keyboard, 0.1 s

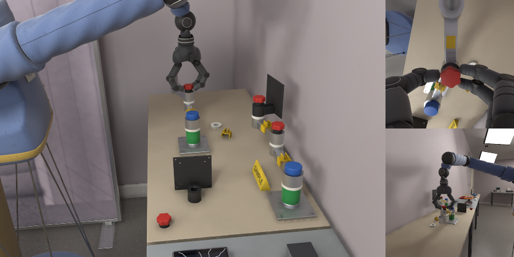R -36 549 1473, 0 100 -2, 91 1 41, 33, tips 0 -29 158, 15 26 160, -15 27 160. Base. Camera 712, -1 44 90, 100 3 0

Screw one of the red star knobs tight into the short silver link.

> f1 q10 z8 index 0 2 0
